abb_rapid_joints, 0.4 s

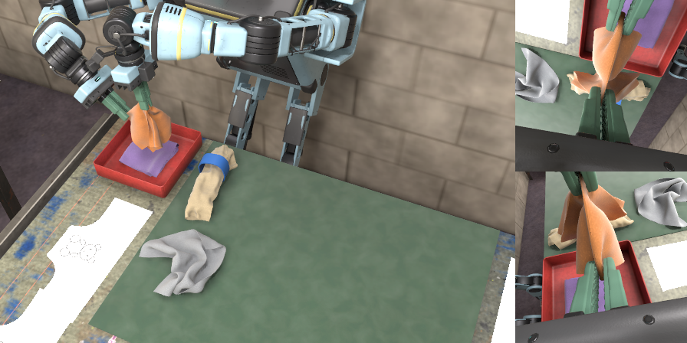R joints 111 54 -73 103 123 -61 -48, 518 -136 1048, 6 79 -61, 100 -2 7, 8. L joints 143 -9 -92 58 105 -105 -23, 517 -64 1108, 10 18 -98, -100 1 -10, 4. Torso joints 393. Base. Camera 1406 713 2158, -58 -31 -75, -44 90 -3
T_ROB_R: MoveAbsJ [111.4,54.0,-72.6,103.1,122.6,-61.3,-48.0], vmax, fine, tool0;
T_ROB_R: g_MoveTo 8.0;
T_ROB_L: MoveAbsJ [142.9,-9.0,-92.2,58.3,105.1,-105.0,-23.3], vmax, fine, tool0;
T_ROB_L: g_MoveTo 3.7;
Set_torso [392.7];
Set_base [0.0,0.0,0.0];

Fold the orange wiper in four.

T_ROB_R: MoveAbsJ [110.3,54.3,-72.2,103.3,123.1,-60.2,-48.9], vmax, fine, tool0;
T_ROB_R: g_MoveTo 22.0;
T_ROB_L: MoveAbsJ [142.7,-8.6,-91.8,58.4,105.2,-104.8,-23.3], vmax, fine, tool0;
T_ROB_L: g_MoveTo 0.0;
Set_base [0.0,0.1,0.0];
